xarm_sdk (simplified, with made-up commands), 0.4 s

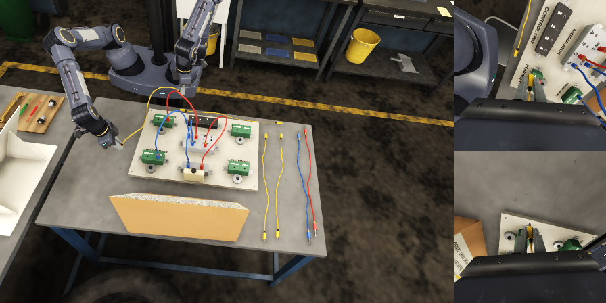R 575 -12 102, -14 31 -94, -91 -42 0, 12. L 281 196 189, 3 -9 -100, 92 38 0, 12. Base. Camera 1223 425 1108, -57 2 -82, -12 99 10
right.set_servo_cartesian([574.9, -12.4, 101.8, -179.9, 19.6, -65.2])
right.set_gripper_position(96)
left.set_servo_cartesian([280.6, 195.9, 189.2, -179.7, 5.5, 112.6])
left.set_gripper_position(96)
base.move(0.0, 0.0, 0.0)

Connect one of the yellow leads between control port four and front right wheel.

right.set_servo_cartesian([567.4, 19.5, 107.2, -179.7, 29.1, -78.5])
right.set_gripper_position(2)
left.set_servo_cartesian([290.6, 225.5, 169.6, -179.9, 18.8, 106.3])
left.set_gripper_position(3)
